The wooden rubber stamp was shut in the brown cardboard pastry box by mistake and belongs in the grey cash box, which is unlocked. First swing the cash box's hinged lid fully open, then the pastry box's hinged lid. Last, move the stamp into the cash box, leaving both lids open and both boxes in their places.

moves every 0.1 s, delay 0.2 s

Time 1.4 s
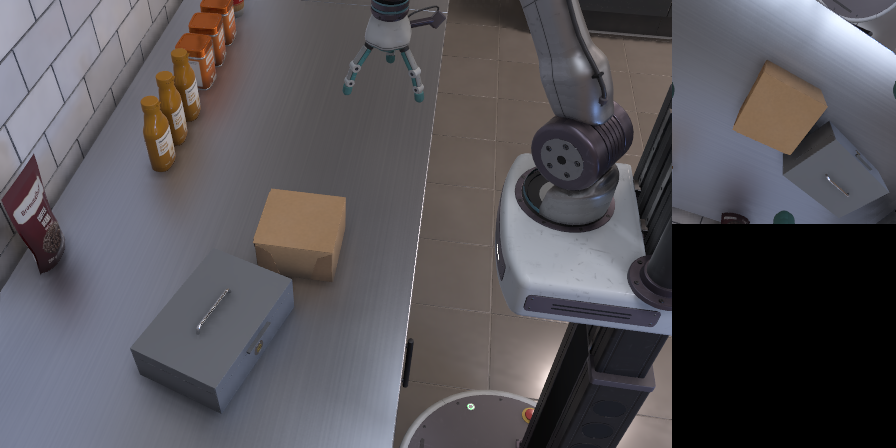C547 R522681501501600499482499402119t500431623i559534623m441534623e558599465

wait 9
R500501499t500501500i499500500m501500500
R497505494501502501500t500512500i490494500m510494500
R492510488503505503500
R487518480504509505500t500510499i491495499m509495499
R484524473504511507500t500507499i491495499m509495499
R481528468504512509500t500506500i490494500m510494500
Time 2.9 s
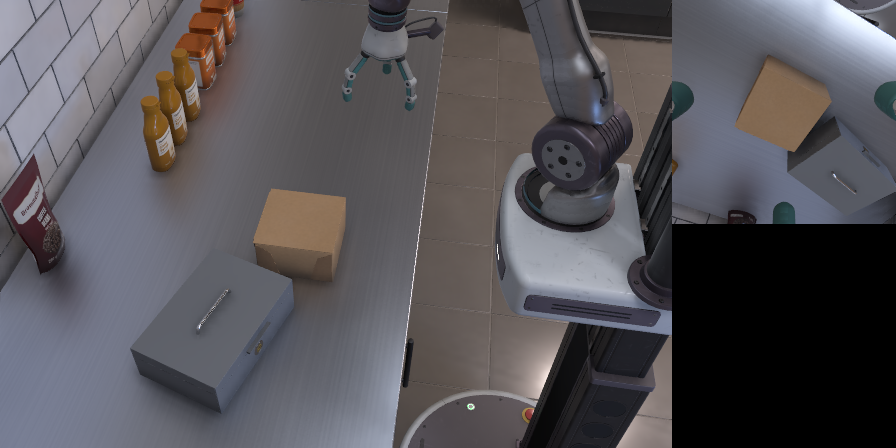C547 R518686496497600503474502403100t500443623i549528623m451528623e557598462

R479529466503513511500t500505500i489494499m511494499
R478530465502514512500t500505500i489494495m511494495
R478530464500514513500t500507500i495497498m505497498
R477531464498514513500t500508499i496498496m504498496
R477531464496513513500t500509496
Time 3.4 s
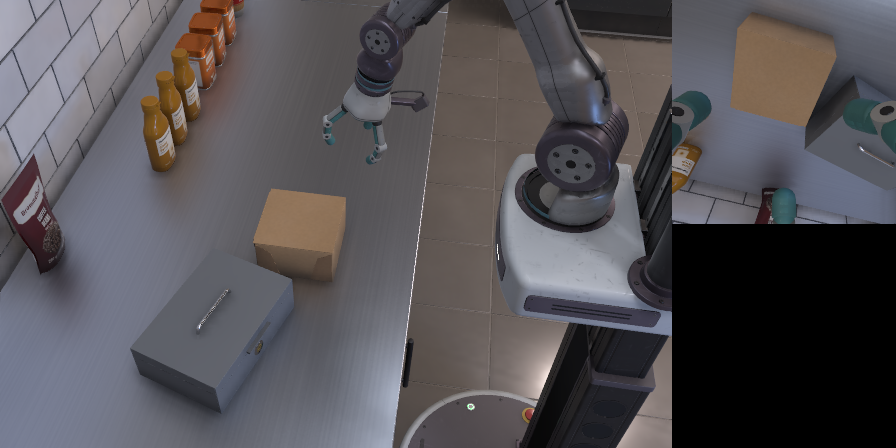C547 R508700480481598511453500411072t500451623i535520620m465520620e552599458

R477531463495513513500t500503498i499499500m501499500
R478531463493513514500t500506501i490494497m510494497
R478531463492513514500t500501500i500500499m500500499
R478530463490513514500t500504498i497498499m503498499
R478531463488513513500t500510496i492496498m508496498
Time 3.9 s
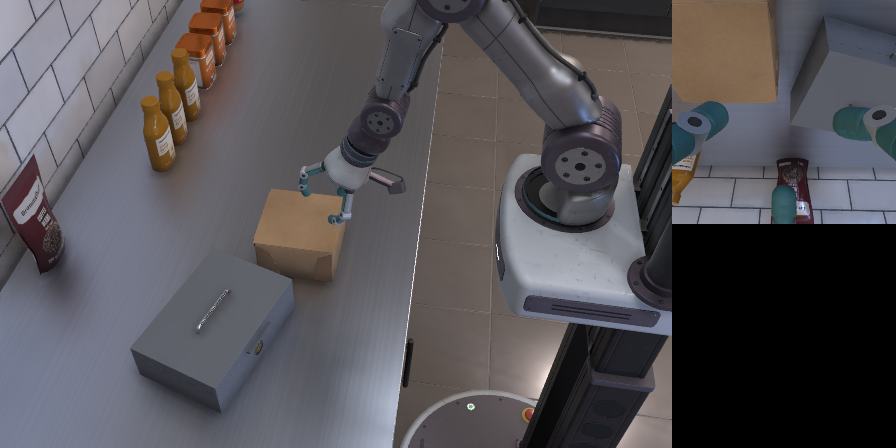C547 R495717461460591510435480427056t500461622i528516618m472516618e536608452

R479531464487512513500t500500497i503502500m497502500
R479531464486512513500
R479531464484512512500t500495499
R478531465483512511500
R479530466482511510500
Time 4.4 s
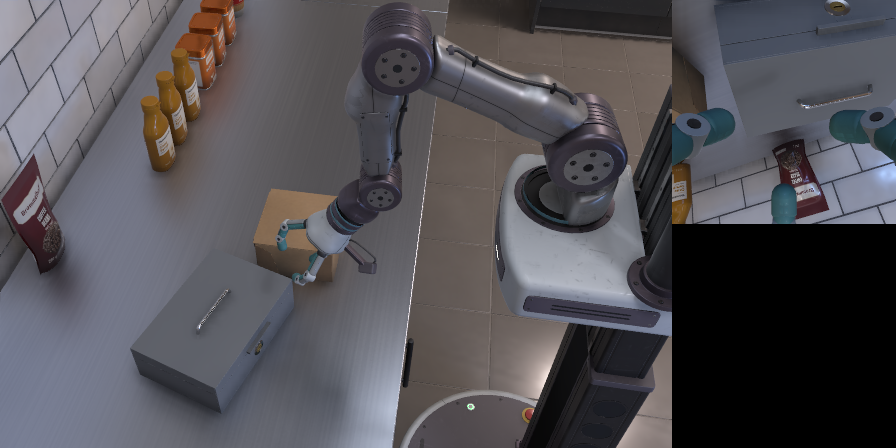C547 R482736441440580501428447455059t500463618i531518617m469518617e517632440

R482528468482510509500
R484525472483509508500
R488519479487506506500
R492512486491504504500
R496506493495502502500
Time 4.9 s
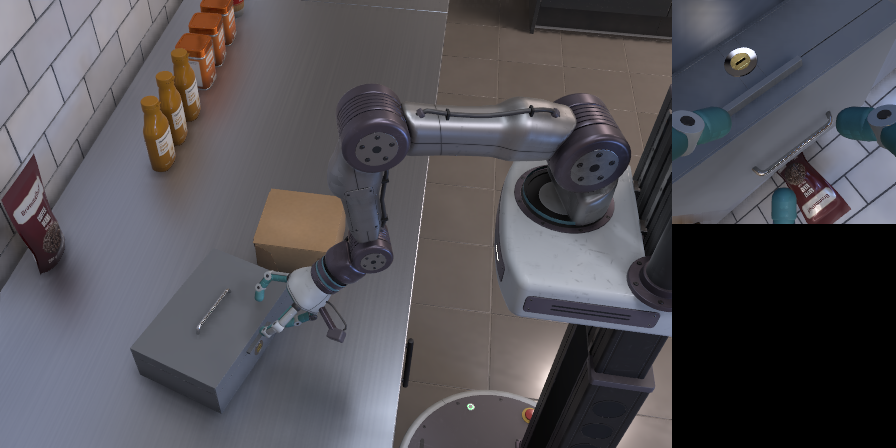C547 R472749426428569492432428485061t500463617i532518617m468518617e512650431

hold
hold
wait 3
R501499503
hold
hold
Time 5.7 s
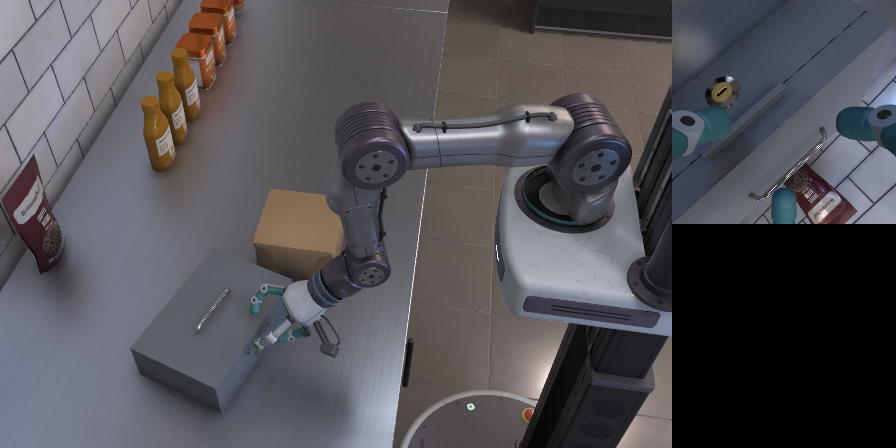C547 R470751423426567490434426491061t500463617i532518617m468519617e512655429

hold
R498505505500501501500
R494511508500502503500
R490513510499503503500
R488512511500503502500
R490507510500502501500
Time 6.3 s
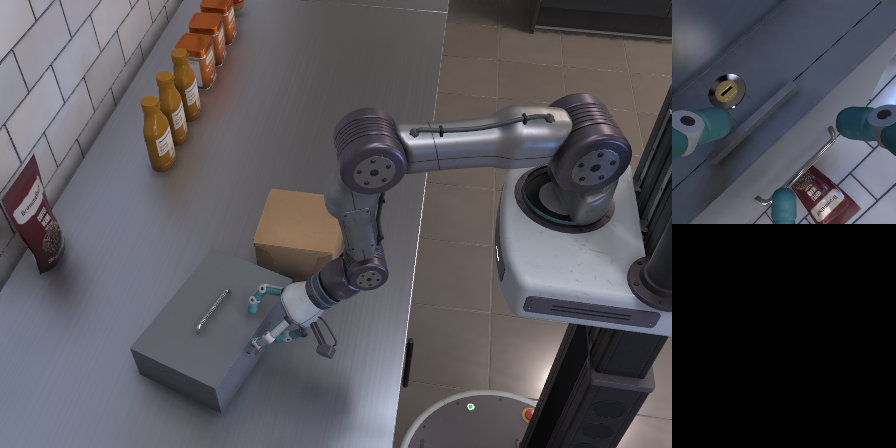C547 R468755426424565492436424493061t500463617i532518617m468519617e511660431

R493501507
R496498504500501500500
R498497503
R500495503
R501492502
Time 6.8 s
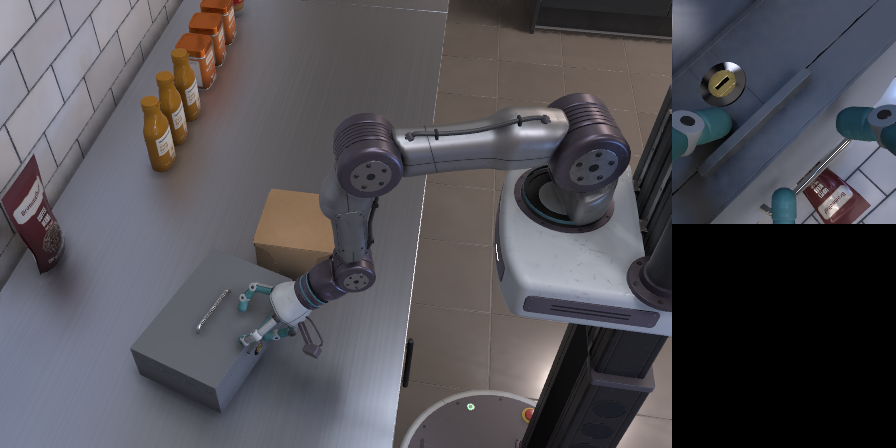C547 R464757428424564494436423494061t500463617i532518617m468519617e511662432

R500488502
R499485502t500502500
R498480503t500503500
R497476504500501500500t500504500
R494471505
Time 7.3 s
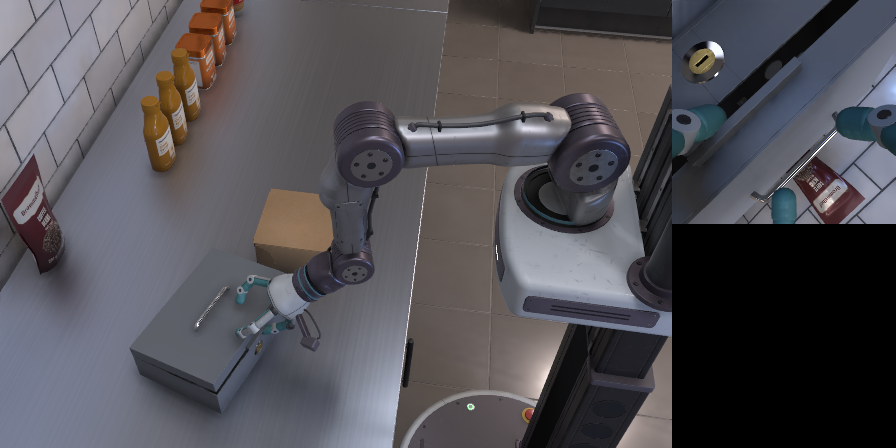C547 R463751429424564494436423494063t500460618i532518617m468519617e511658433

R492467506500501500500t500505499
R488464508500502500500
R484463510500502500500t500505499
R479462513500503501500
R475464515500503501500
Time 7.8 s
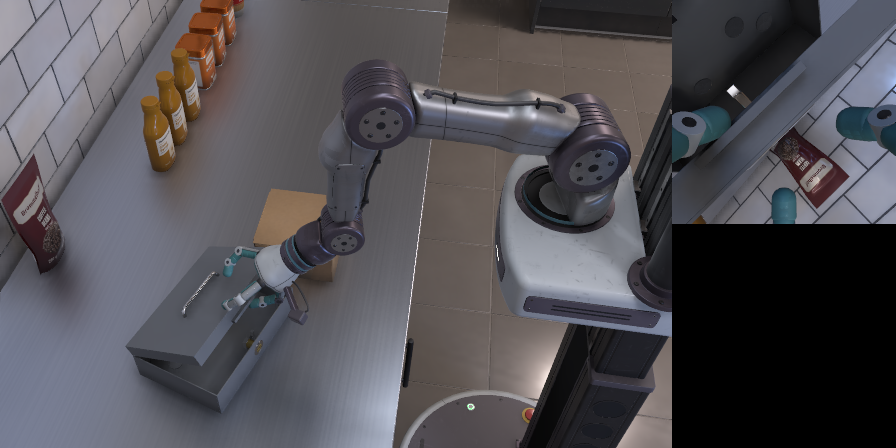C547 R457732432424565496435424496061t500463618i532519617m468519617e515639435

R472467517500503500500
R470471518500504500500
R469476518500504500500t500501500
R470481518500503500500
R473486517500503501500
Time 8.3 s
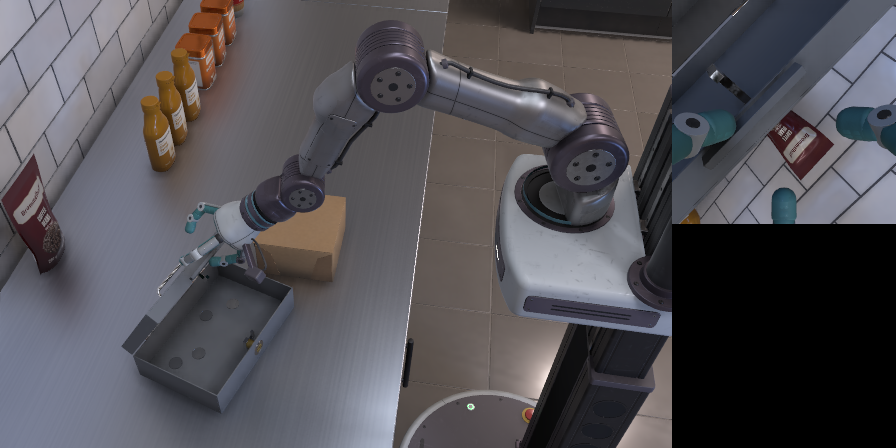C547 R443717439424564500436424500059t500465617i532519617m468519617e518631439

R477491515500502501500t500500499
R482494512500502500500t500499500
R486496510t500498500
R490496508500501501500
R494498505
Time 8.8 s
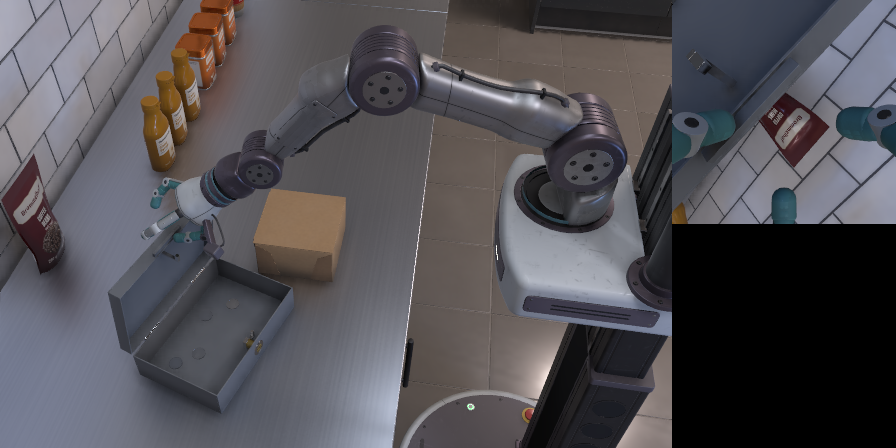C547 R430712446424565504435424503060t500464617i532519617m468519617e516635442

R497499503
hold
hold
R502499501
R503499501t500502499i496497495m504497495
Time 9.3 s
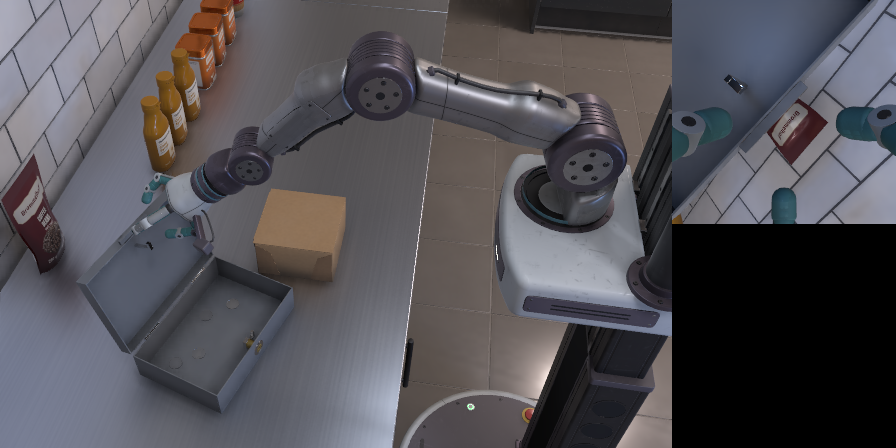C547 R427711448423564505436423503061t500463617i532519617m468519617e515638443

R510500501498502499500t500505495
R519500502495504498500i496498495m504498495
R529501506492508497500
R534503512488513495500
R528503523485518493500t500501500i499500500m501500500
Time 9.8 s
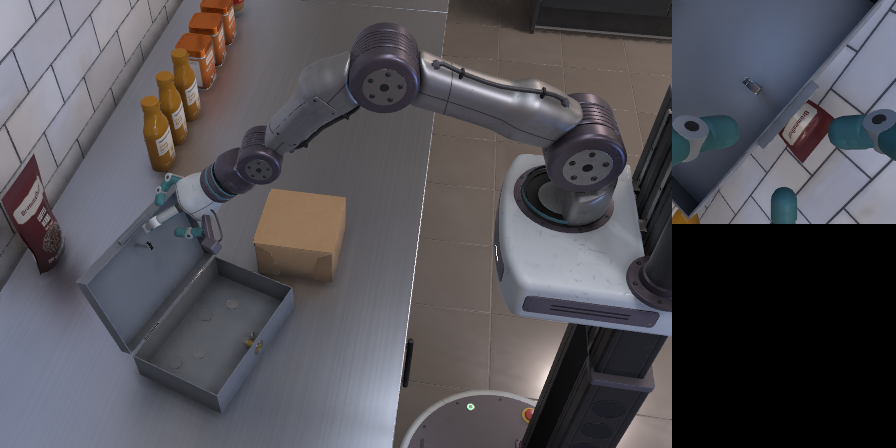C547 R432711448425566505435425510050t500468613i527516612m473516612e516635443

R520504532483522492500t500501502i495497498m505497498
R515505535483524492500t500499502i499500500m501500500
R514504536484524493500t500501499
R515503536485525493500t500501498i502501501m498501501
R515504535485525494500t500501498
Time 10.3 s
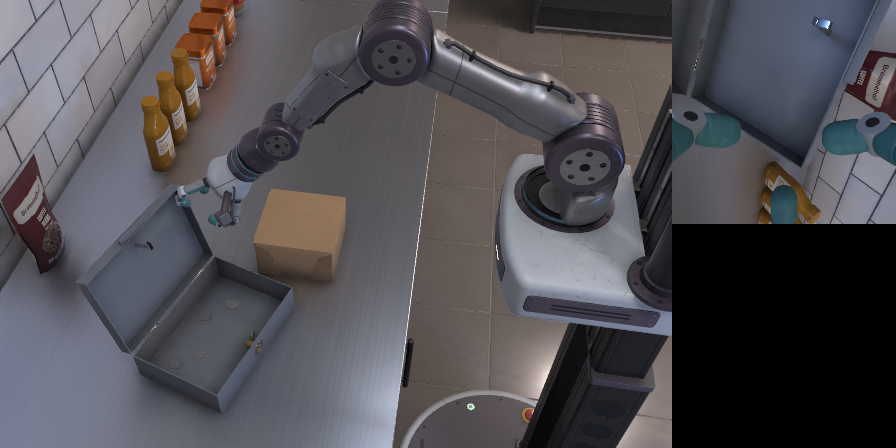C547 R444714462437577510439443555046t500468614i525514611m475514611e520628448

R515504535485526494500
R515504536486526494500
R515504535487526495500
R515504535487527495500
R515504535487527495500
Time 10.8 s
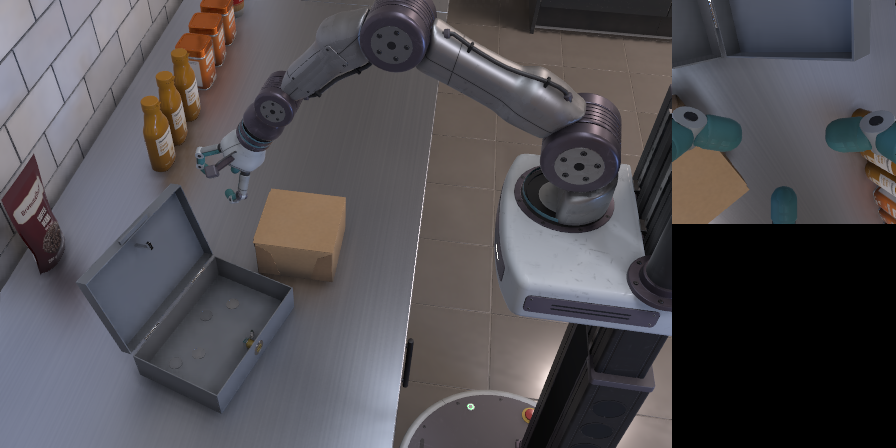C547 R452717480453587515470468590047t500469612i526515612m474515612e521629457

R515504534488527495500
R515504534489528495500
R515504535489528496500
R515504534490528496500
R515504533490527495500
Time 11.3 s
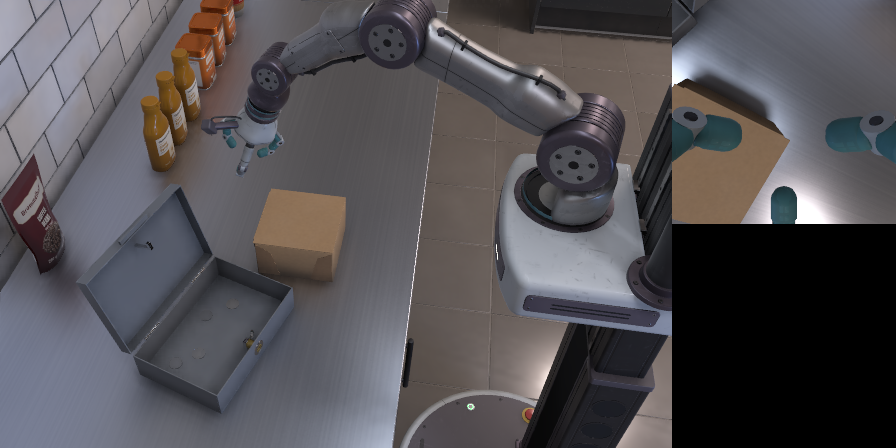C547 R460720497469594515519491598047t500469612i526515612m474515612e522635467

R514504532491526495500
R513504528493524496500
R510503521495518498500
R508501515497512498500
R505500508498506499500
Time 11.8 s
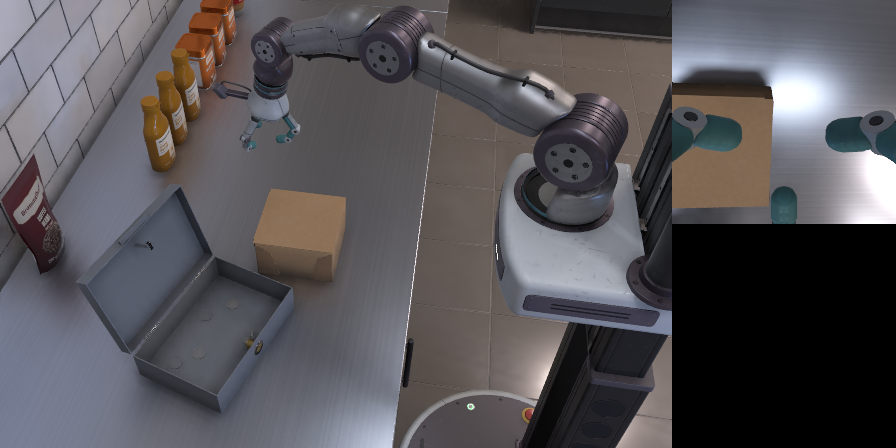C547 R467722513484598510562502578048t500469612i526515612m474515612e523648477

hold
hold
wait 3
R501499499
hold
hold
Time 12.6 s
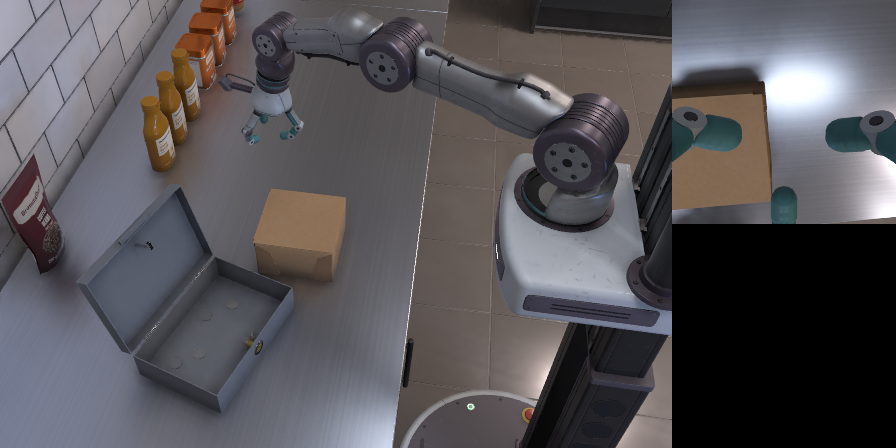C547 R468722516486599510568503573048t500469612i526515612m474515612e523654479

hold
R501502500
R501507500e500508499
R501514500e501515500
R501520500e501520499
R501525500e500523500
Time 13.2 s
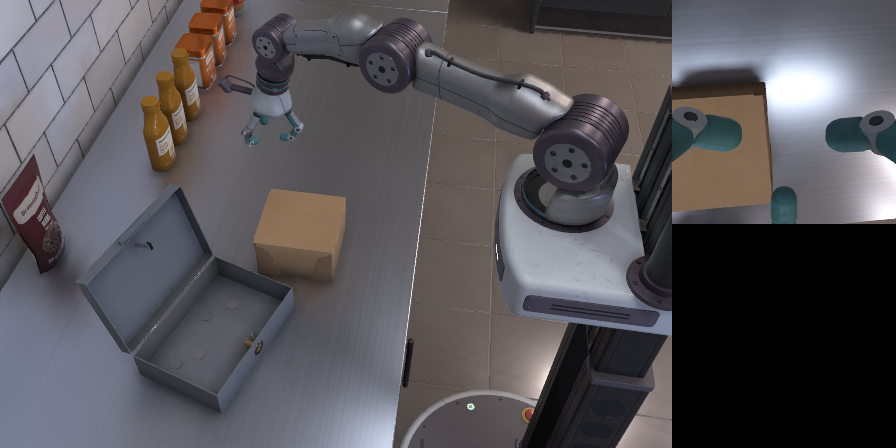C547 R468724516486599510568503573048t500469612i526515612m474515612e523655479

R501521500e500520500
R501515500e501515499
R502514500e500515499
R502517500e500518500
R501517500e501518499
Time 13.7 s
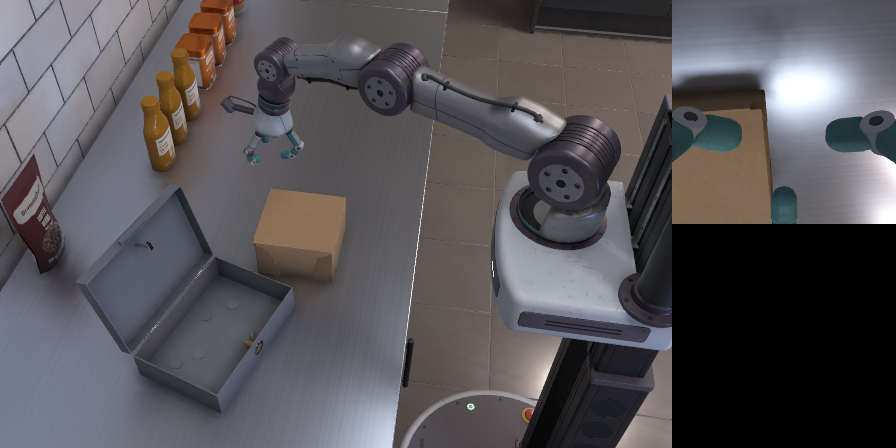C547 R468735516486599510568503573048t500469612i526515612m474515612e523666479

R501517500e500518500
R501516500e501517499
R501517500e501518499
R501516500e501518499
R501511500e500515500
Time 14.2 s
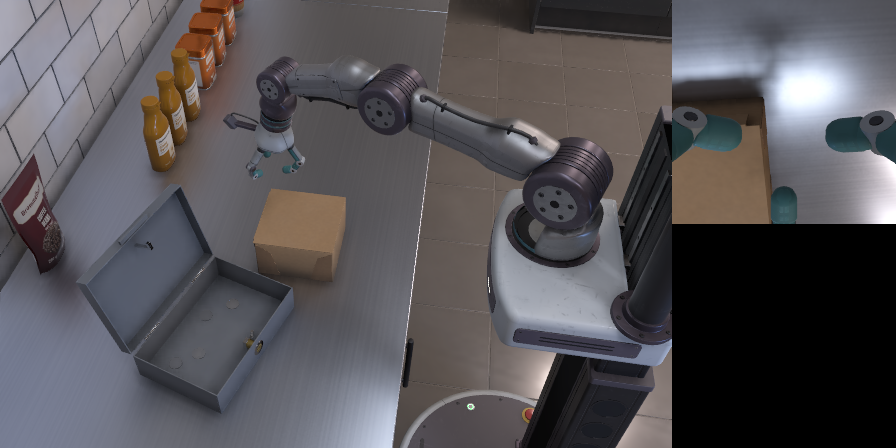C547 R468746516486599510568503573048t500469612i526515612m474515612e523677479

Re500507500
hold
hold
hold
hold
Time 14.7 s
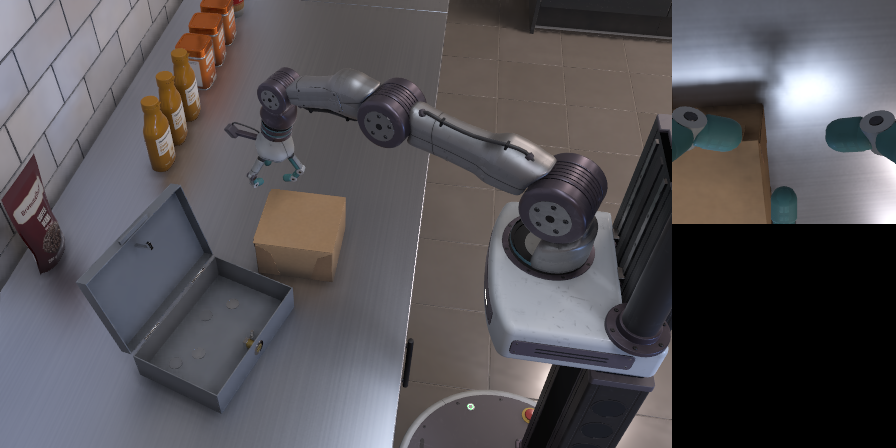C547 R468750516486599510568503573048t500469612i526515612m474515612e523681479

R502508499500500501500
R503516499501500501500
R504521500501500501500
R504524500501500501500
R503523500
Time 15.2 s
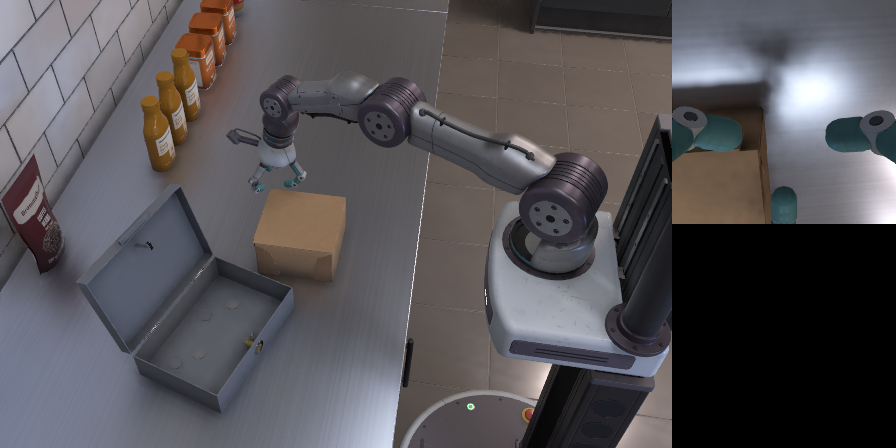C547 R469754515485598510568503573048t500469612i526515612m474515612e523681479

R502519500
R502514499
R503510499
R505505499
R507501499
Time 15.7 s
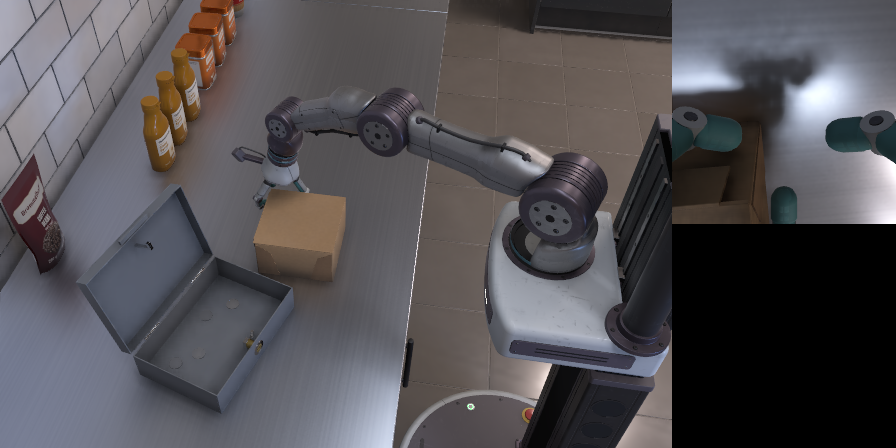C547 R470765515484598511568503573048t500469612i526515612m474515612e523686480

R506498499
R504497500
R501494500
R500491500
R500487500
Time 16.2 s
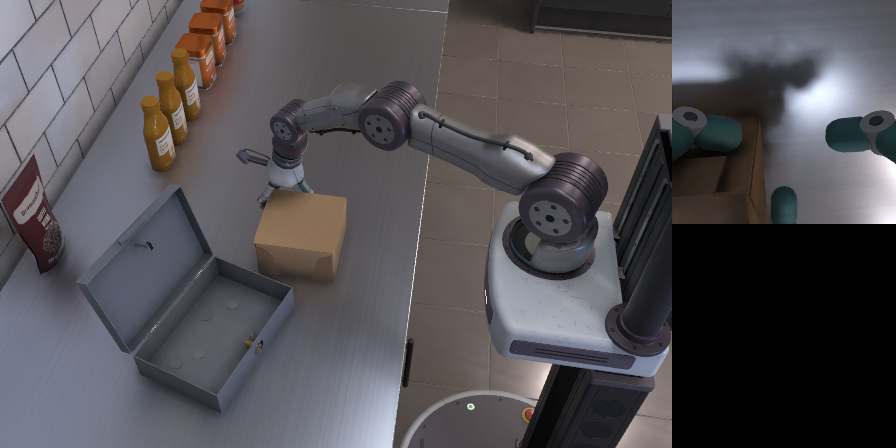C547 R472765515484598511568503573048t500469612i526515612m474515612e524682480

R500484500
R501481500
R501478500
R503475500499500499500
R505472499498500497500
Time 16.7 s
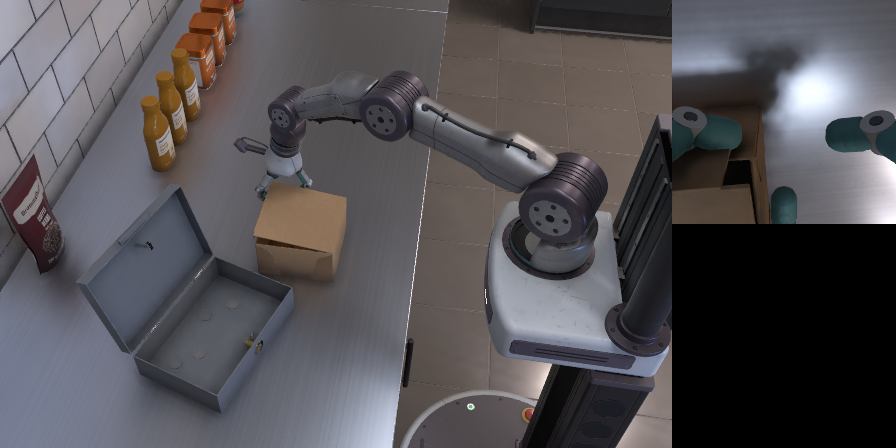C547 R471756515484598511568503573048t500469612i526515612m474515612e524676479

R508469498497500496500
R511467498497501496500
R515467498497501496500
R519467497497500496500
R523468496497500495500
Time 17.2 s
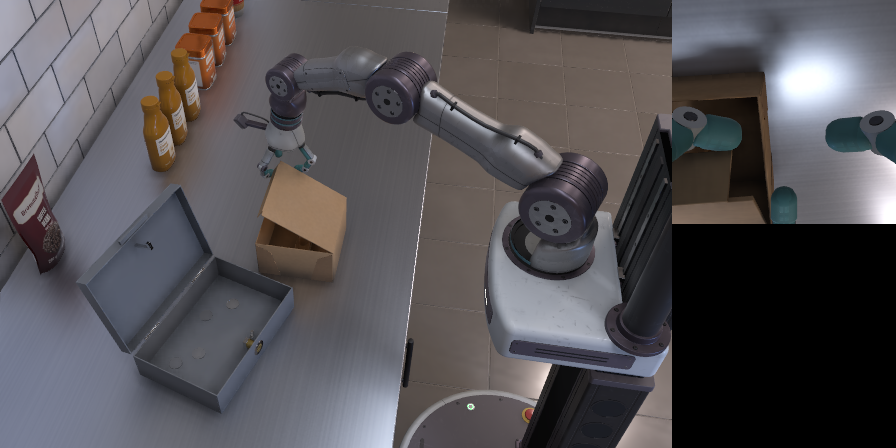C547 R475741514490599507569502573048t500469612i526515612m474515612e526669479

R525470496497500495500
R528474495496500495500
R531477494497500495500
R533480494498500497500
R535484494
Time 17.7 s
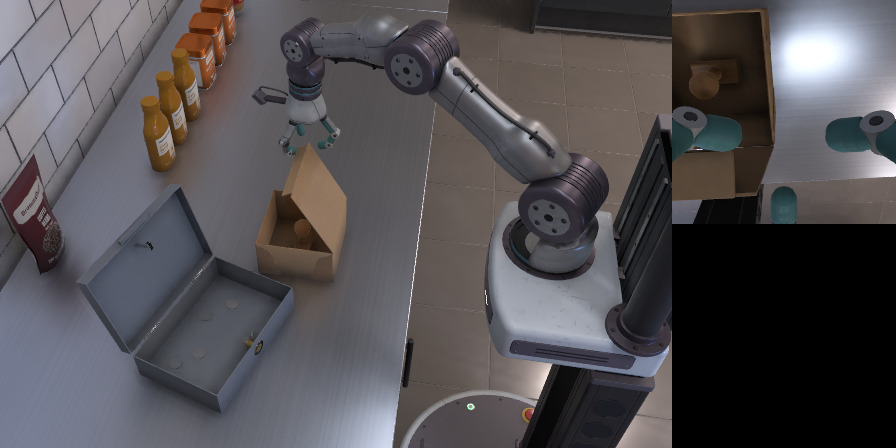C547 R490724511499600501569500573048t500469612i526515612m474515612e535651477

R536488494
R535491494
R533495495
R531498495
R530501495
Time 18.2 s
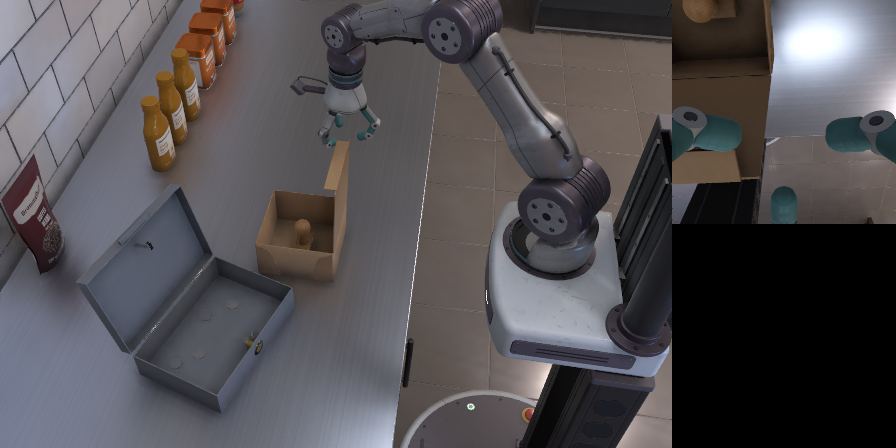C547 R506718508499600501569500573048t500469612i526515612m474515612e545638473

R528503495
R525505496
R522506496
R518506497
R515505498
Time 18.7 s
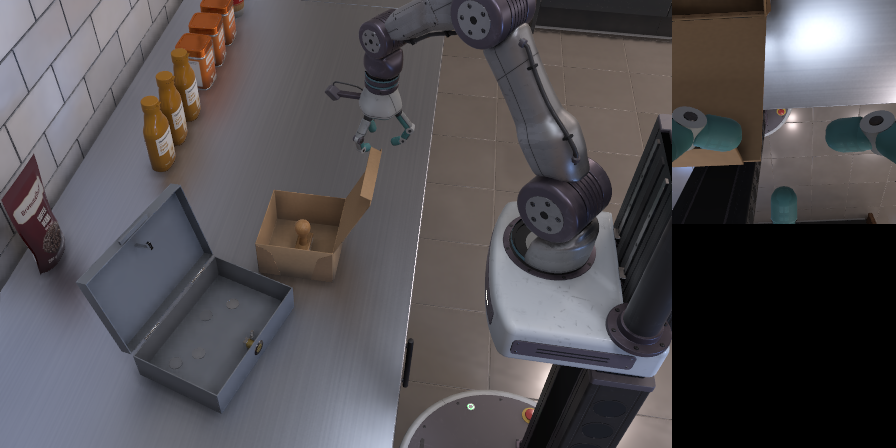C547 R521719505500600501569500573048t500469612i526515612m474515612e554630471

R512504499
R508504499
R504502499
hold
hold
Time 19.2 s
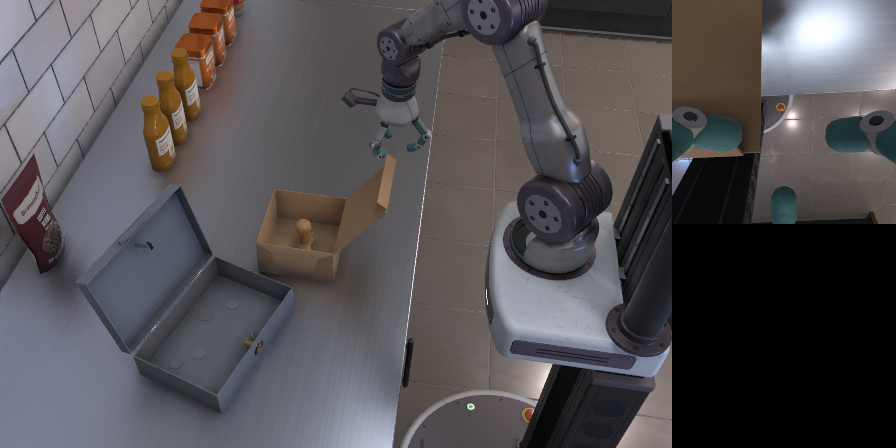C547 R528722504500600500569500573048t500469612i526515612m474515612e557628470

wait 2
R493495502500499500500
R484491502500498500500
R472489500501500501500
R463490496502505503500
R457499488503514505500
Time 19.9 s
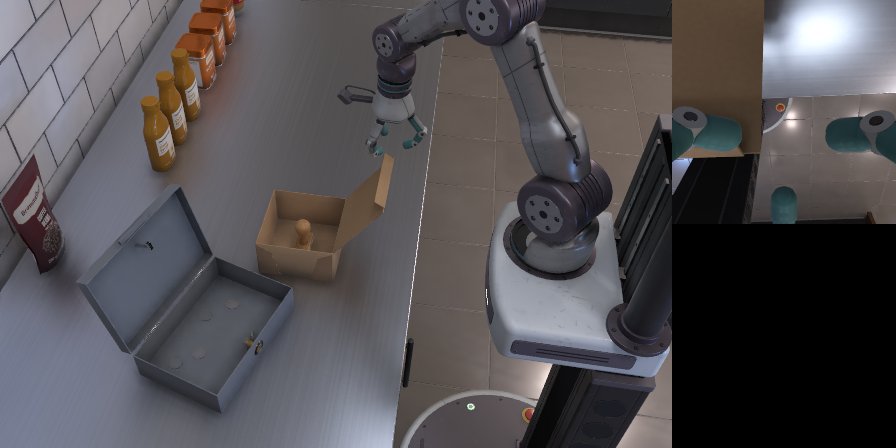C547 R525720505500600500568500574048t500469612i526515612m474515612e556629470

R456509481503521507500
R459519480503522509500
R463529482502521509500
R467537484500519508500
R471541486500516507500
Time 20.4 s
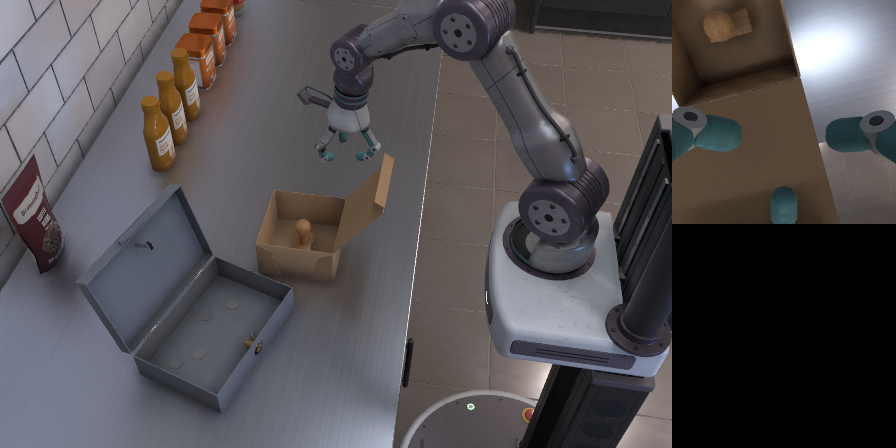C547 R502722498491599506585504553048t500469612i526515612m474515612e546633467

R475539488499514507500
R478535489499513507500
R483527491499510506500
R489519494499507504500
R495509497
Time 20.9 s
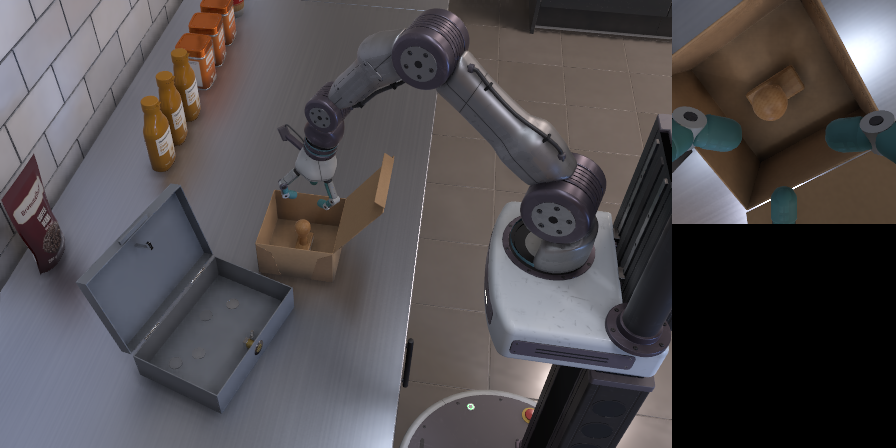C547 R487742492482598510595515526048t500469612i526515612m474515612e533645467

R499502499500501501500
hold
hold
R502506500
R502514500501500501500
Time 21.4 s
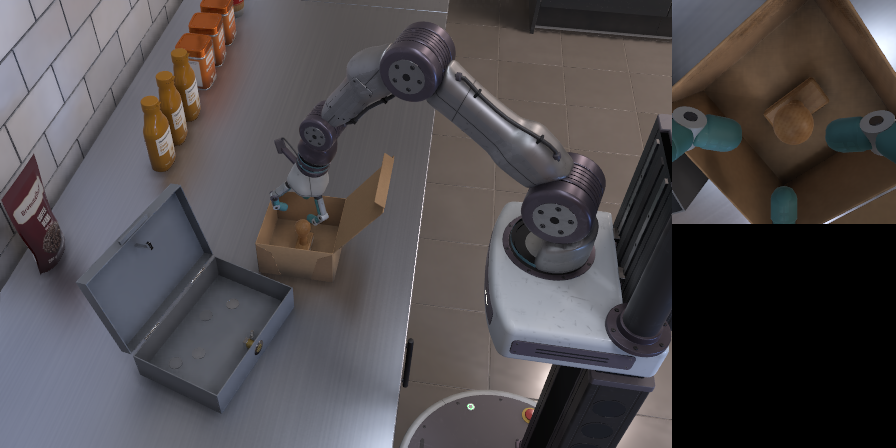C547 R483747490479597511596519519048t500469612i526515612m474515612e530648467

R501520501501500502500
R501522501
R501520500500500501500
R501517500
R501514500
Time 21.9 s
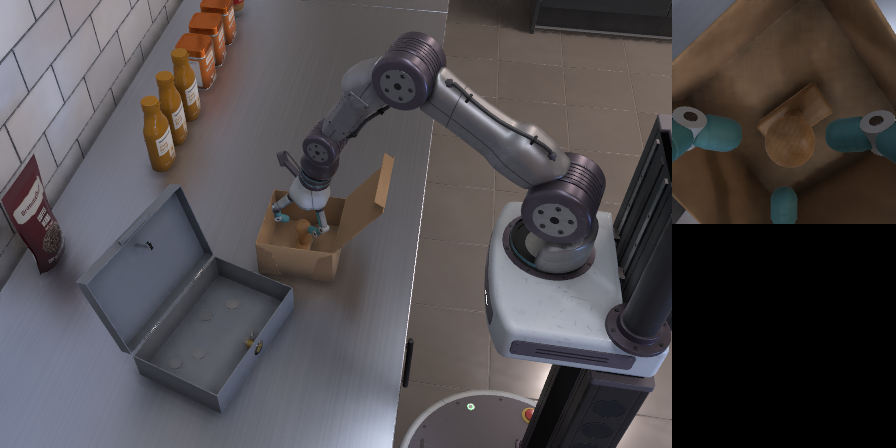C547 R484756490478597511596520520048t500469612i526515612m474515612e527653468

R501511501
R501506501
hold
hold
Rt500505500i496497500m504497500
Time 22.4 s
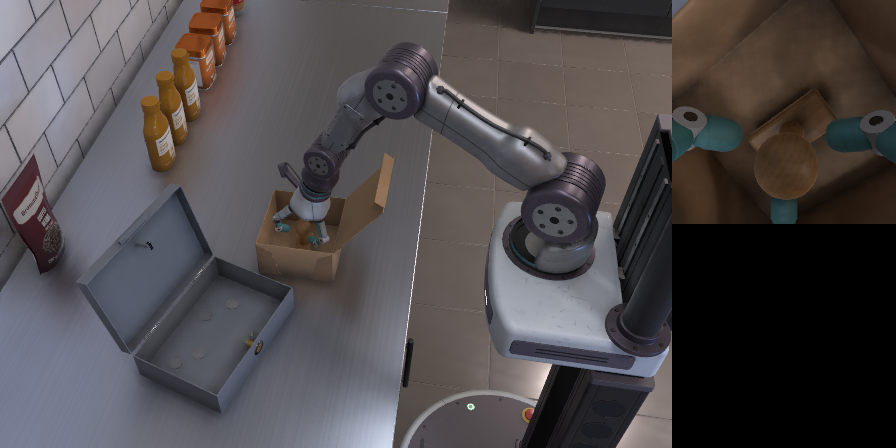C547 R484762490477597512596520520048t500469612i526515612m474515612e525659469

Rt500511500i490494500m510494500
Ri490494500m510494500
Rt500502499i498499499m502499499
Rt500503498i496498497m504498497
Rt500505497i493496495m507496495
Rt500506497i492495495m508495495
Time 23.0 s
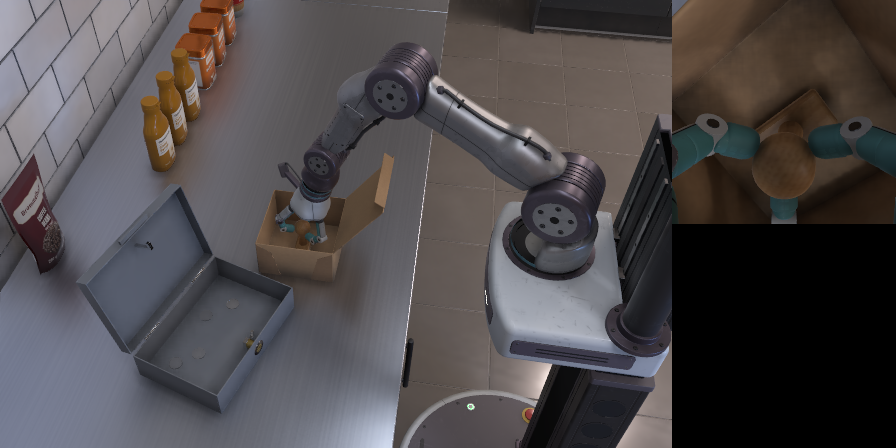C547 R484762490477597512596520520029t500479612i518511612m482511612e525658469

Rt500506497i492495495m508495495
Ri492495496m508496496
hold
hold
R501491500
R501480500
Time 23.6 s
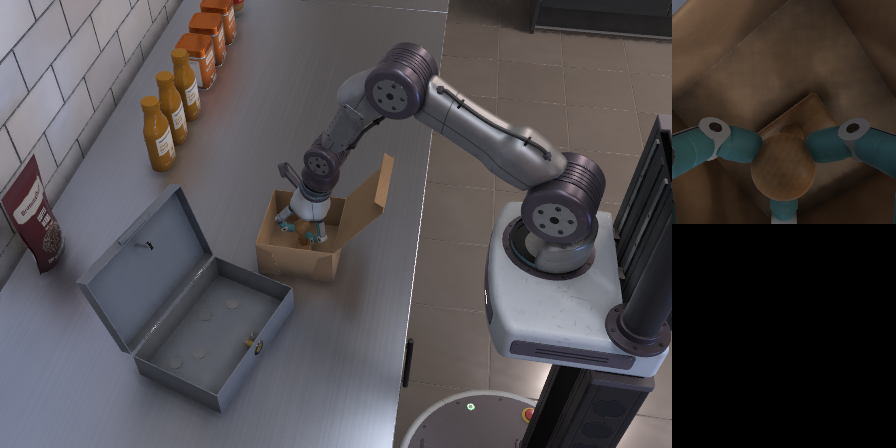C547 R484762490477597512596520520026t500481610i517510610m483510610e525658469

R502469500
R502460500
R501453499
R498451496500499500500
R491459484500495500500
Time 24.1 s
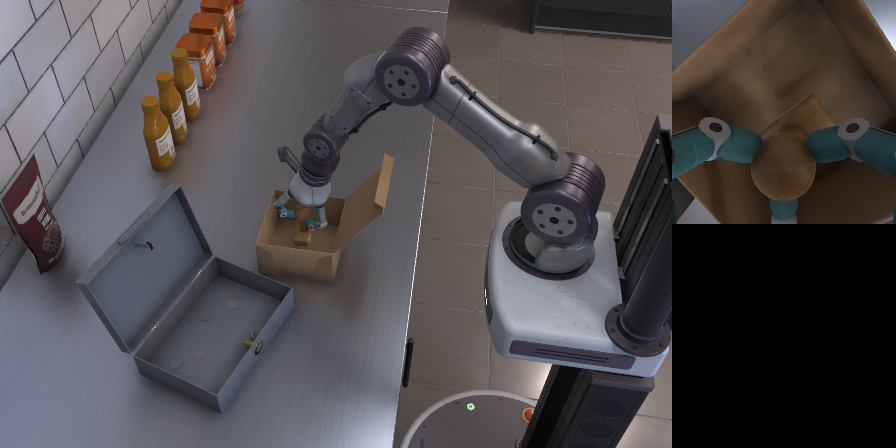C547 R484750490477597512596520520026t500481610i517510610m483510610e529649467

R483471472500491500500
R476487464500489500500
R472499459500489500500
R472505457500488500500
R472506457500488500500
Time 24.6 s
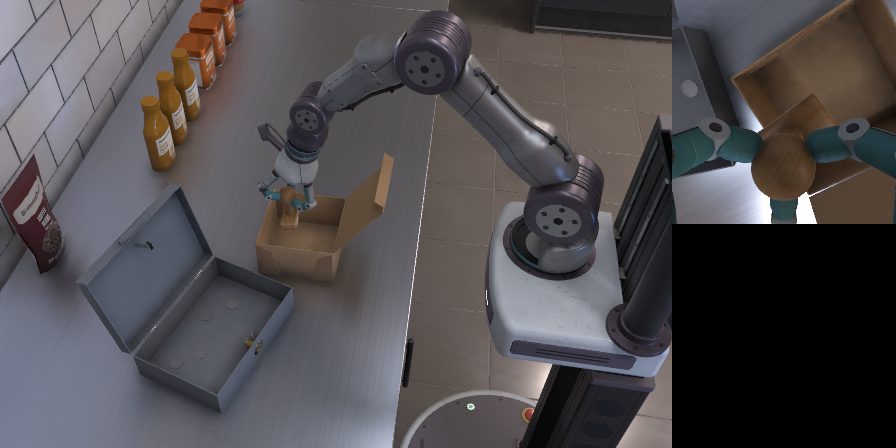C547 R477732479476597509593520531026t500481610i517510610m483510610e533641458

R473506456500489501500
R473506456500490501500
R473505457500490500500
R473506458500490500500
R475511461500491501500
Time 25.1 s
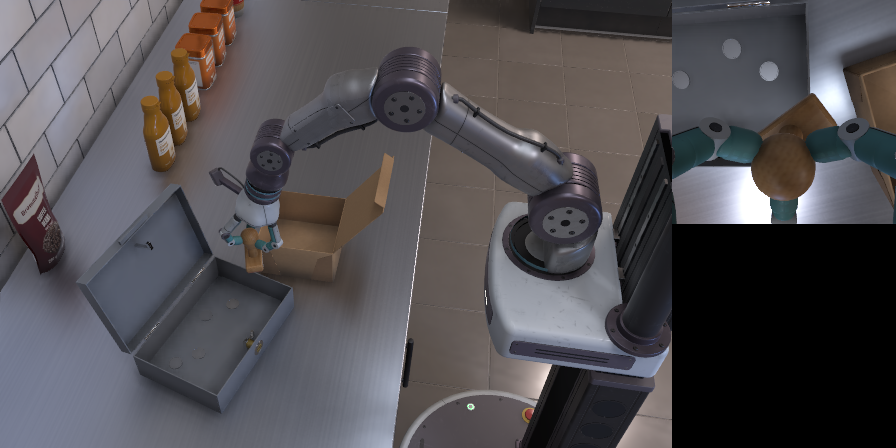C547 R459735454475597503584520551026t500481610i517510610m483510610e522651445

R479516465500493501500
R485516474500495501500
R490513483500496501500
R496508492
R499502498
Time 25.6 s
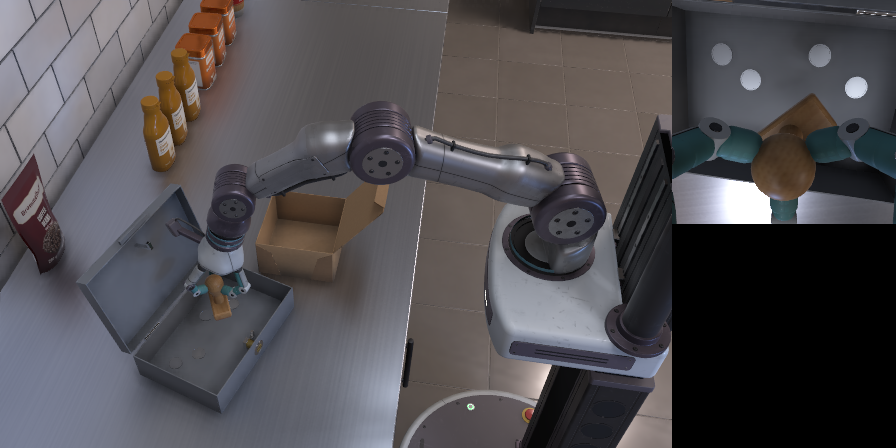C547 R448742437474597500576520562026t500481610i517510610m483510610e516663438

hold
hold
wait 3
R502499502
hold
R501499502
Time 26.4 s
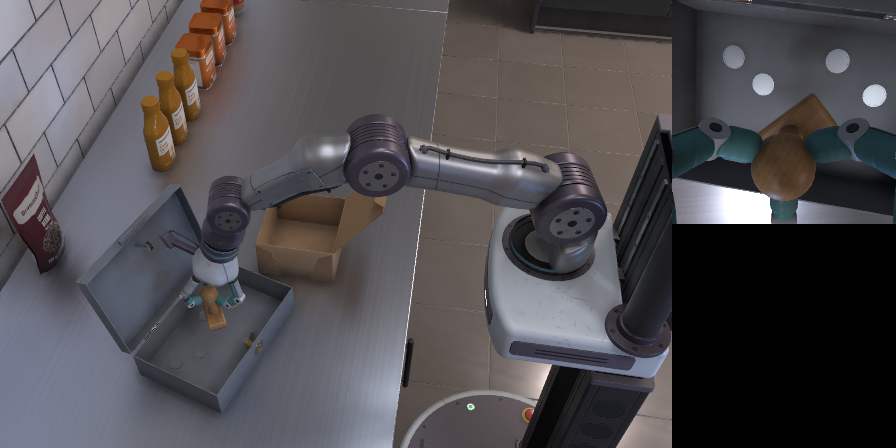C547 R446744435474597499575521563026t500481610i517510610m483510610e515666437

hold
hold
R502507502
R502516502
R501524502
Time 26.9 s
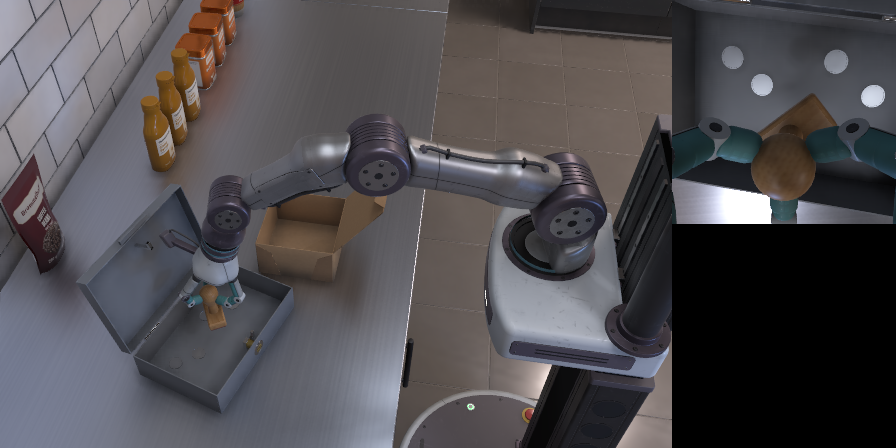C547 R446744435474597499575521563026t500481610i517510610m483510610e515666437

R501528502
R501527502
R501523501
R501517501
R501510501
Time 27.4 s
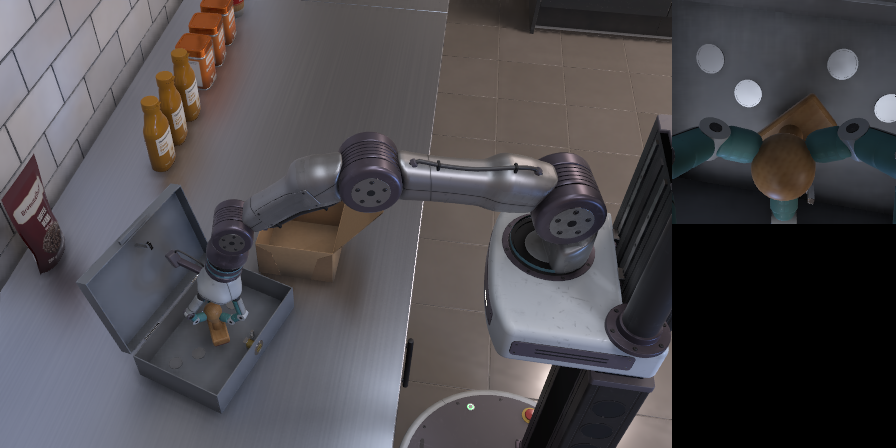C547 R447759435474597500575520563026t500481610i517510610m483510610e512676437

R501504501
hold
R502499501i491496495m507496497
hold
hold
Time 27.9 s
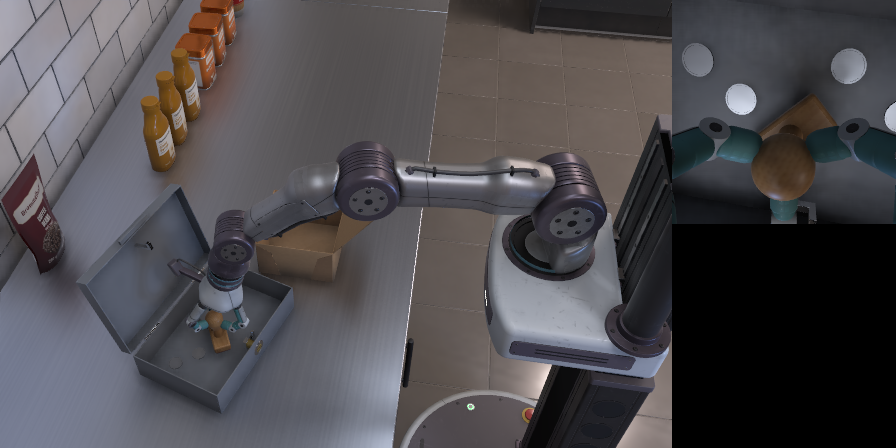C547 R446762435474597500575520563026t500481610i517510610m483510610e512678437

Rt500504498i494497496m506497497
Rt500501499i498499499m502499499
Rt500499500i501500500m499500500
Rt500497500i502501500m497502500
R501495501t500495500i504502500m496502500
R502489501t500488502i510506502m490506502
R504480501t500491502i509505502m492505502
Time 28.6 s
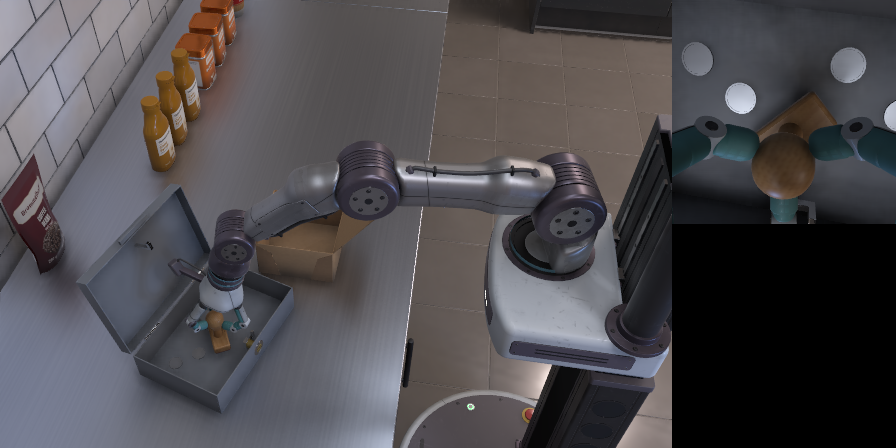C547 R447762435474597500575520563030t500478610i519511610m481511610e512678437

R507472501
R512465501t500498501
R518461502
R523458502
R526459502
